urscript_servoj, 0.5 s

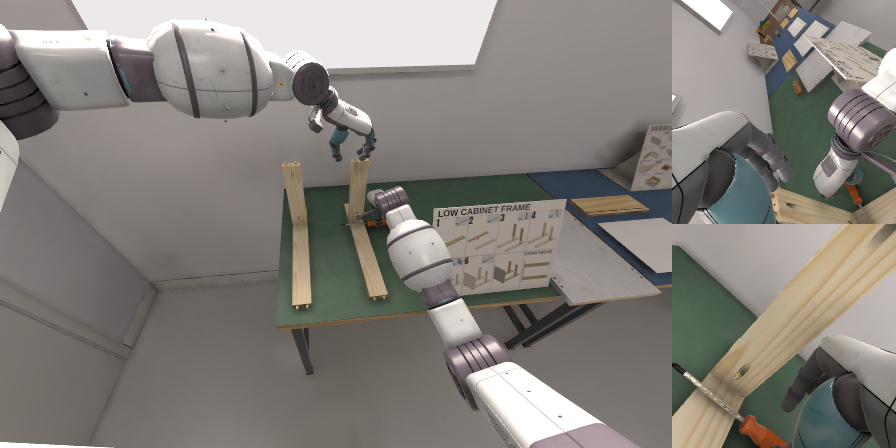R joints 37 11 -22 86 2 -64 11, 819 -132 873, 19 -14 -97, 97 17 17, 25, tips 21 26 153, 22 89 155, 9 55 93. L joints 113 33 -106 94 -86 39 163, 758 -15 1177, 29 6 -96, -28 96 -3, 47, tips 21 -24 153, 34 -92 154, 9 -92 154. Torso joints 557. Base. Head 2 46. Camera 125 4 1538, 70 2 -72, 4 -100 0
servoj([0.6537, 0.1995, -0.3906, 1.5095, 0.0399, -1.1179, 0.1961]) # right
rq_move(201) # right
set_thumb([0.021, 0.026, 0.153]) # right
set_index([0.022, 0.089, 0.155]) # right
set_middle([0.009, 0.055, 0.093]) # right
servoj([1.9728, 0.5765, -1.8504, 1.6463, -1.4933, 0.6869, 2.8446]) # left
rq_move(155) # left
set_thumb([0.021, -0.024, 0.153]) # left
set_index([0.034, -0.092, 0.154]) # left
set_middle([0.009, -0.092, 0.154]) # left
set_torso([0.557])
set_base([0.000, 0.000, 0.0000])
set_head([0.0365, 0.8016])

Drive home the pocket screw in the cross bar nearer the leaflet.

servoj([0.6489, 0.2345, -0.4373, 1.4176, 0.0456, -0.9793, 0.2519]) # right
set_thumb([0.022, 0.027, 0.153]) # right
set_index([0.022, 0.089, 0.154]) # right
set_middle([0.009, 0.054, 0.093]) # right
set_thumb([0.022, -0.024, 0.153]) # left
set_middle([0.009, -0.091, 0.154]) # left
set_base([0.000, 0.000, 0.0001])
